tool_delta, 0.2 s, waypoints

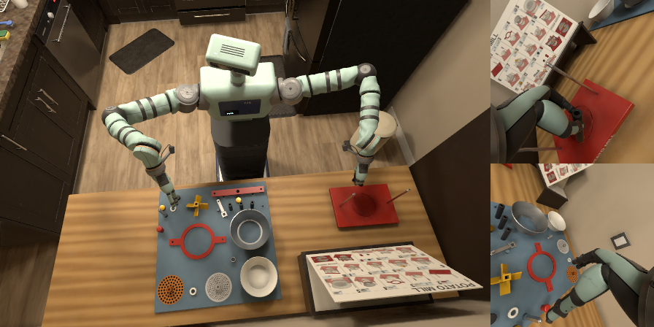R -291 921 316, -14 99 -4, 49 4 -87, 81, tips 13 -10 103, 18 89 104, 3 90 105. L 472 1068 419, 11 99 0, 7 0 100, 5, tips 13 -27 104, 13 -50 105, 5 -38 53. Base. Camera 1207, -1 90 43, 100 1 0

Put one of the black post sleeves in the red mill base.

R500500500500500500500 L499500490500512500495t502487495i503514495m500500500 B500500500
